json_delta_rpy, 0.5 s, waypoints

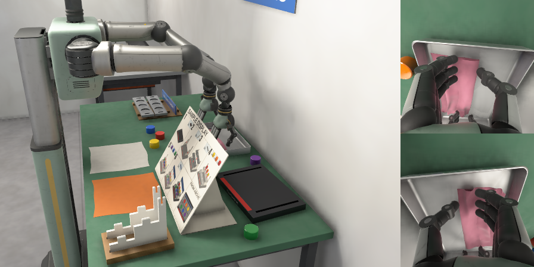R 621 -125 857, -2 0 -100, -100 0 2, 30, tips 0 -25 145, 23 23 147, 0 23 147, -23 23 147. L 616 73 860, -2 0 -100, 100 1 -2, 36, tips 0 27 145, 23 -26 147, 0 -26 147, -23 -26 147. Base. Camera 90 -1537 1617, 26 87 -43, 96 -28 1

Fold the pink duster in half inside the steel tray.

{"right": {"position": {"x": 0.1, "y": -2.7, "z": -17.7}, "rotation": {"roll": -0.2, "pitch": 0.9, "yaw": 0.0}, "thumb": {"thumb_x": 0.0, "thumb_y": -0.1, "thumb_z": -0.1}, "index": {"index_x": 0.0, "index_y": -0.2, "index_z": 0.0}, "middle": {"middle_x": 0.0, "middle_y": -0.1, "middle_z": 0.1}, "ring": {"ring_x": 0.0, "ring_y": -0.1, "ring_z": 0.1}}, "left": {"position": {"x": 0.4, "y": 1.6, "z": -20.0}, "rotation": {"roll": 0.0, "pitch": 0.8, "yaw": 0.0}, "thumb": {"thumb_x": 0.0, "thumb_y": 0.1, "thumb_z": 0.0}, "index": {"index_x": 0.0, "index_y": -0.4, "index_z": 0.1}, "middle": {"middle_x": 0.0, "middle_y": 0.2, "middle_z": 0.0}, "ring": {"ring_x": 0.0, "ring_y": -0.7, "ring_z": 0.0}}}
